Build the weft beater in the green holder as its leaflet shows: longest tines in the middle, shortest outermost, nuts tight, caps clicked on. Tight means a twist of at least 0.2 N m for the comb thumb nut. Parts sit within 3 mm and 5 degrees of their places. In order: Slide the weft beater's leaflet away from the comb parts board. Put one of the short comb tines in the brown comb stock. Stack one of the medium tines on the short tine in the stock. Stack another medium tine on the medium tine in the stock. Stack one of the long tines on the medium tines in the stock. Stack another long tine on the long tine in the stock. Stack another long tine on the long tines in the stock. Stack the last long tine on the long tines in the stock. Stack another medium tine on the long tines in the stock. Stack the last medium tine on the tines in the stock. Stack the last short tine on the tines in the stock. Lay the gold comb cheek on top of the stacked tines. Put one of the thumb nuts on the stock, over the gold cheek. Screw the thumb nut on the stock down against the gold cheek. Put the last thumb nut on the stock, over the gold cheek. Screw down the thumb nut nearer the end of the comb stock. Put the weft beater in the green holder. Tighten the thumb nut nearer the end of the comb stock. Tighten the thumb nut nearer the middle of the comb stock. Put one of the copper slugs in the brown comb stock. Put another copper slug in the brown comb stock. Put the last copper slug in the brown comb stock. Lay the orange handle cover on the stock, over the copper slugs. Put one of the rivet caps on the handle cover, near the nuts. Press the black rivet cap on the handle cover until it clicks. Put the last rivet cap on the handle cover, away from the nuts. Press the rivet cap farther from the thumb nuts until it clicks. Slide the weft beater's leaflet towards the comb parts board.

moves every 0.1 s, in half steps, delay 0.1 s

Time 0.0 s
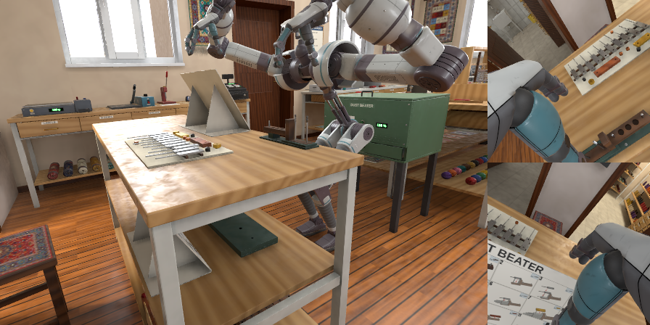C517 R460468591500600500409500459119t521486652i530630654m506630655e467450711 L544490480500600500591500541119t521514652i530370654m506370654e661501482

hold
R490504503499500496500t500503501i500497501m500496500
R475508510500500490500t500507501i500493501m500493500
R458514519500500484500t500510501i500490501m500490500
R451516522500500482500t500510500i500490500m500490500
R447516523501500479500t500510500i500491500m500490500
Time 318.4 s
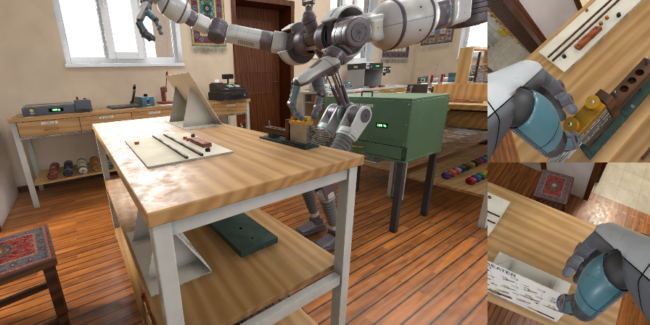C517 R388437653554584503426550456030t521533653i530583654m506583654e468428709 L549529464500600504597499524028t521466653i534418655m509418655e684455492

L500502503499434498500
L498502501500434500500e488508492
Re504496505 L498500501497428500500
L498500501497420500500
L498500501496412498500
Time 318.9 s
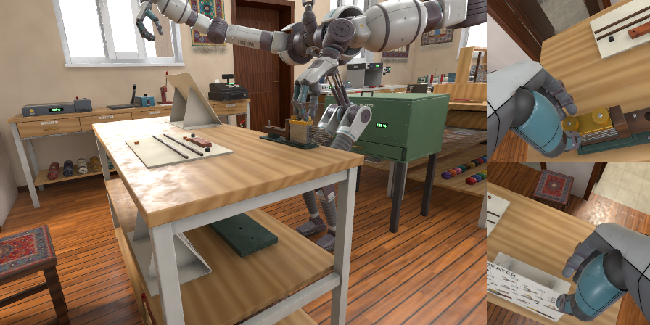C517 R388437653554584503426550456030t521533653i530583654m506583654e468428709 L549530464497600504567499574028t521466653i534418655m509417655e682455491

L498502501497402497500
L498502501499394496500
L497504500499392496500
L497504500498392494500
L498504501498392494500e379508470
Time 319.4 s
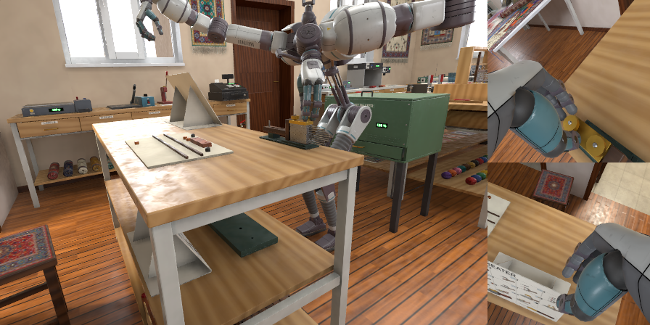C517 R388437653554584503426550456030t521533653i530583654m506583654e468427710 L549530464495600501486498599028t521466653i534418655m509417655e662457482

L497502503499396496500
L497500500499410496500
L498502501501432494500e431502492
L500500500501462494500
hold
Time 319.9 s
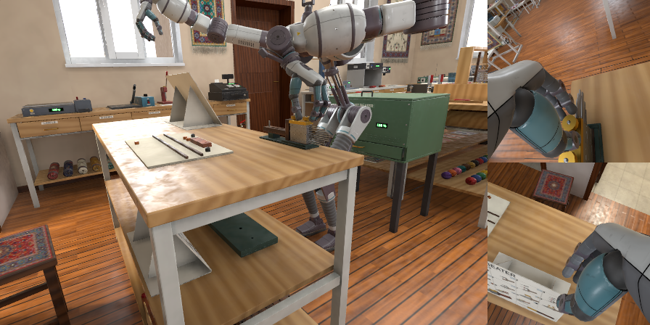C517 R388437653554584503426550456030t521533653i530583654m506583654e468427710 L548531464497600497418499557028t521466653i534418655m510417655e639459478

L501500502500498497500
hold
L500500500
Lt500498500i500504500m500503500
Lt500495500i500507500m500506500
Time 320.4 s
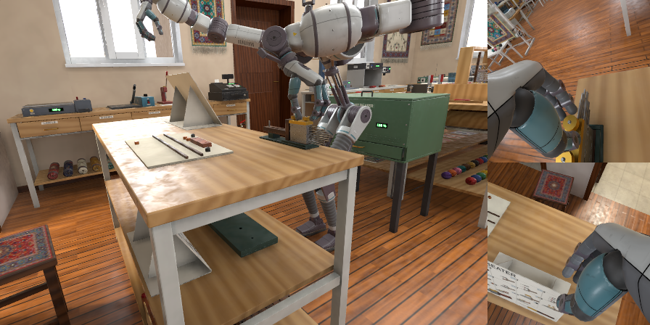C517 R388437653554584503426550456030t521533653i530583654m506583654e468427710 L548530465498600497414500551028t521466653i534418655m510417655e636459477

L502502499500502500500i500507499
Lt500496500i500502499m500505500
L500500500500502500500t501494499i499506499m499503499
L499502498500504500500t502482494i498511497m499507496
L499502498500510500500t502480493i498513496m499509495
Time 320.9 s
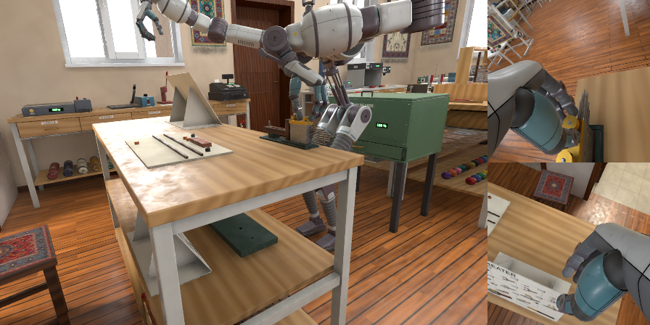C517 R388437653554584503426550456030t521533653i530583654m506583654e468427710 L549530464498600497415500552019t521462654i534422655m509424655e637459477

L500500500500532500500t502483494i498511496m500507497
L501500502500558500500t502484495i498510497m500506498
L503500500501584502500i498511497
L503500500501602502500t501483495
L503500500501610502500t502480494i498513496m499507497
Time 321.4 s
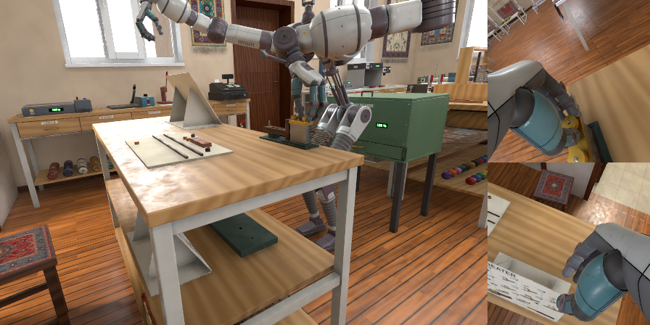C517 R388437653554584503426550456030t521533653i530583654m506583654e468427710 L549531464498600499448500585016t522461653i534423655m509425654e645458479

L503500500500612503500t502478493i498514495m499508496
L502500499501612504500t502477492i497515495m500509496
L502500499503608503500t500479493m500508497e614490543
L502498499503598503500i497514495
Re499504498 L502498499501586504500t499480493e571498532
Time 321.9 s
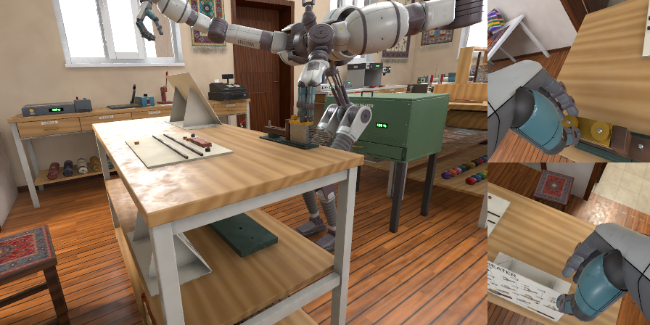C517 R388437653554584503426550456030t521533653i530583654m506583654e468427709 L549531464499600501533499594014t523459652i534424655m508425653e673456486

L499498498501580504500
L499498498504572505500t499481494i498513496m500507497
L502500499504568502500
L499498498503564503500t499482494
L499500498501564502500
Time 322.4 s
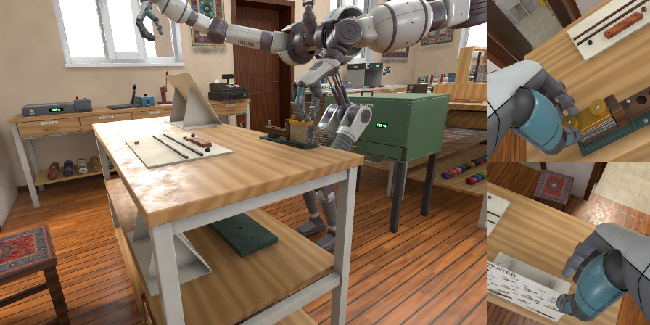C517 R388437653554584503426550456030t521533653i530583654m506583654e468428709 L549531464500600503586499551015t522460653i535423655m508425653e684455492

L500500500501562502500t499483494i498514495m501505498
L498500501503564500500t498484495i498515495
L498500504503562500500i498516495m500503499
L498500507502548499500t502483495m499504498
L498500510502534499500i499516495
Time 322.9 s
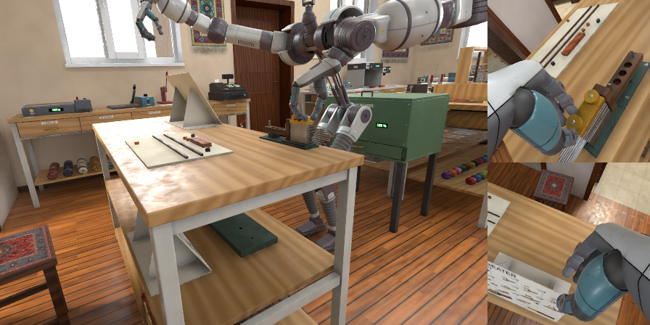C517 R388437653554584504426550456030t521533653i530583654m506583654e468428709 L549530462499600503600501495014t517459652i533419656m509430652e681455490

L499500511503528497500t506485496
L500502510502520496500t507486496i499512496m500499500
L501502507500510497500t506490497
Li500503500m500500501
Lt505495499i500502500
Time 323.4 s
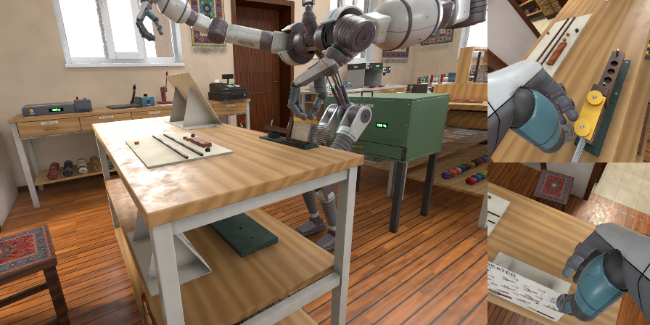C517 R388437653554584503426550456030t521533653i530583654m506583654e468428709 L549530463500600503598501479001t518452650i532432652m508431651e678455489

L500500500500500500500
Lt504495499
hold
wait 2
L498500507500498497500
L498500510500496497500t503499500i501498501m501497501
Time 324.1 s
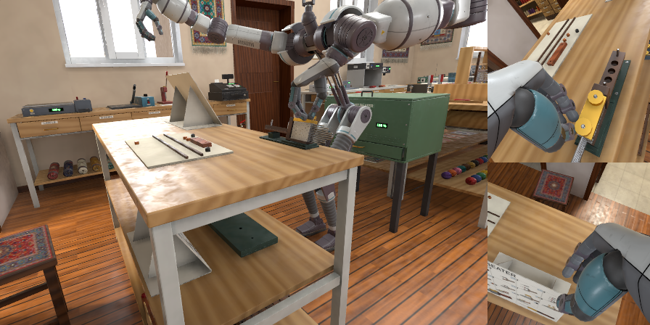C517 R388437653554584503426550456030t521533653i530583654m506583654e468428709 L549530463500600503598501478000t519452651i532433653m508431652e678455489

L498500510500492497500t503507501i501491501m501492502
L499500506500486497500t503512502i501486502m501488502
L501500504499468498500t503512502i501488501m500490502
L503500503500450500500t502510502
L503498503500440500500t502506501
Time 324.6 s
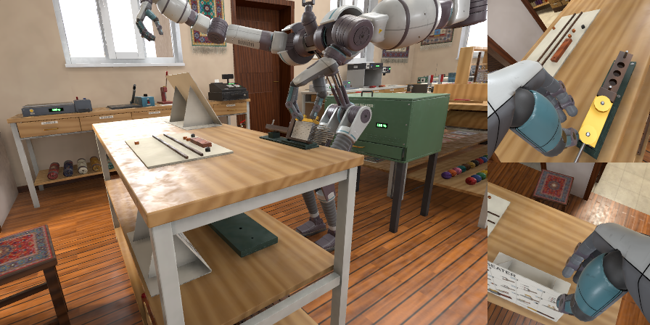C517 R388437653554584503426550456030t521533653i530583654m506583654e468428709 L549530464501600503599499486019t520461652i533422654m509421654e679455489

L501498502500436500500t502503500
L500498500500436500500t500499500
L500498503498436501500t500498500
L500500503497434500500e499506498
L500498500497432500500t500498500
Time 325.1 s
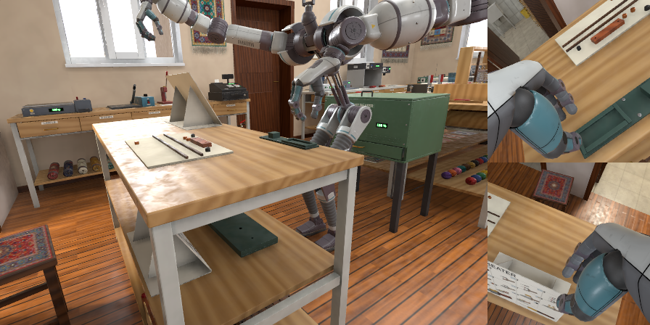C517 R388437653554584503426550456030t521533653i530583654m506583654e468428709 L549530464500600504592499538030t522469654i534418654m509418655e684453492

L499498498497426500500
L498500501499420498500
L498500501499412498500
L498502501497404497500
L498504501497398497500
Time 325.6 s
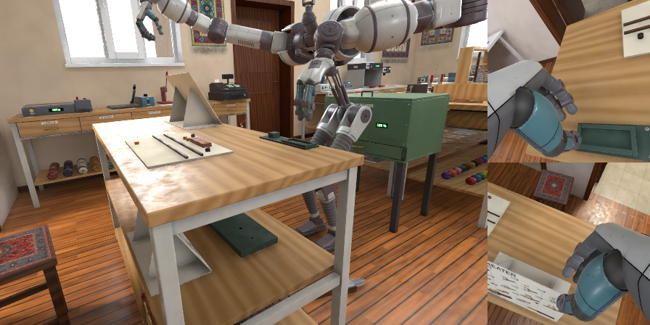C517 R388437653554584503426550456030t521533653i530583654m506583654e468428709 L549529465497600503550499587028t522466654i534418654m509418655e677455488

L497504500497394497500
L497504500496398495500e385520465
L497504500496414495500
L497502500496436495500
L500502500499466496500
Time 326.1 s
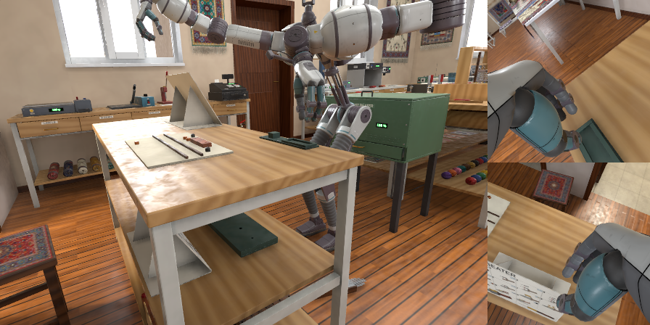C517 R388437653554584503426550456030t521533653i530583654m506583654e468428709 L549531465496600499459499591028t522466654i534418654m509418655e653459480

hold
hold
hold
L502498499t499497500i500501501m500503500
L502498496t499494500i500504501m500505500
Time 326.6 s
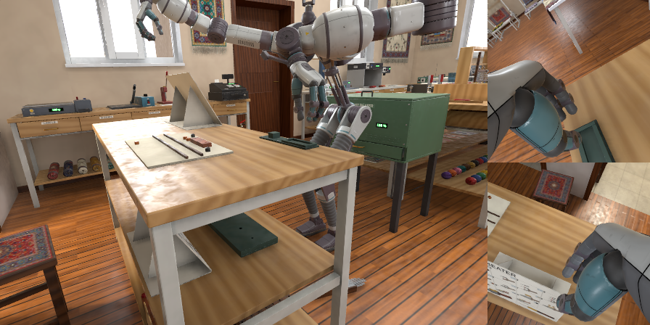C517 R388437653554584503426550456030t521533653i530583654m506583654e468428709 L549531465497600498446500584028t522466654i534418654m509418655e647460479

Li500505500m500505500
L502500499500502500500t500499499i500502499m500501499
L500500500500504500500t501491497i499506498m500504498
L500500500500506500500t500499500i500502500m500502500
L500500500500512500500t500498500i500501500m500501500
